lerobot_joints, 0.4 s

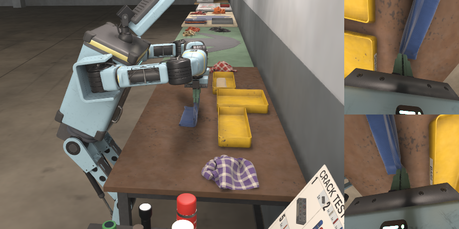R joints 124 11 -95 98 -82 86 -3, 439 21 116, 0 1 -100, 100 -1 0, 2. L joints 111 44 -79 117 90 -98 -18, 441 179 117, 1 0 -100, -100 1 -1, 2. Torso joints 416. Base. Camera 537 -1640 701, -12 92 -37, 99 12 -1
{"right_j1.pos": 123.8, "right_j2.pos": 10.6, "right_j3.pos": -94.7, "right_j4.pos": 97.5, "right_j5.pos": -82.3, "right_j6.pos": 85.5, "right_j7.pos": -3.2, "right_grip.pos": 2, "left_j1.pos": 110.7, "left_j2.pos": 43.7, "left_j3.pos": -79.2, "left_j4.pos": 116.8, "left_j5.pos": 89.7, "left_j6.pos": -98.0, "left_j7.pos": -17.9, "left_grip.pos": 2, "t1.pos": 415.8, "forward.pos": 0.0, "left.pos": 0.0, "turn_left.pos": 0.0}

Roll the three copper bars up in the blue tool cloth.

{"right_j1.pos": 123.8, "right_j2.pos": 10.5, "right_j3.pos": -94.7, "right_j4.pos": 97.5, "right_j5.pos": -82.3, "right_j6.pos": 85.6, "right_j7.pos": -3.2, "right_grip.pos": 0, "left_j1.pos": 110.7, "left_j2.pos": 43.7, "left_j3.pos": -79.2, "left_j4.pos": 116.8, "left_j5.pos": 89.7, "left_j6.pos": -98.1, "left_j7.pos": -17.9, "left_grip.pos": 0, "t1.pos": 415.7, "forward.pos": 0.0, "left.pos": 0.1, "turn_left.pos": 0.0}
